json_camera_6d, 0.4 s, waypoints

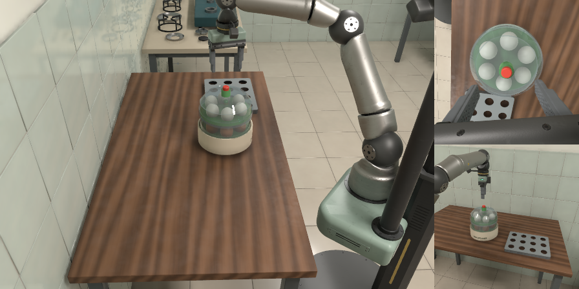R 30 -255 1301, 0 80 59, -96 17 -24, 80. Base. Camera 872, 0 -80 -60
{"arm": {"position": [0.030, -0.255, 1.301], "rotation": [0.291, 0.570, -0.768, -0.957, 0.170, -0.237], "gripper": 0.080}, "base": [0.000, 0.000, 0.000]}

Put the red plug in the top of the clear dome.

{"done": true}
